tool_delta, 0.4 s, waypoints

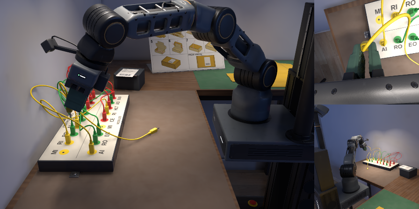R -186 247 584, -43 90 1, 4 1 100, 11. Base. Camera 442, 0 40 92, 100 0 0

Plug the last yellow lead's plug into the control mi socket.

R493519603502504496489 B500500500
